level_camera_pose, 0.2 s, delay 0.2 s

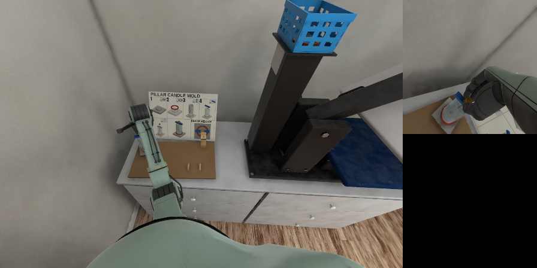R -334 642 576, -3 100 4, -56 -5 83, 11, tips 19 40 148, 31 70 149, 8 71 150, -14 49 72. Base. Camera 814, 0 75 66, 100 0 0
R416661394497600504444495583011t500500500i500500500m500500500r500500500 B500500500

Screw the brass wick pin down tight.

R416661394499600504471496596000t504528489i498488495m499485493r500502496
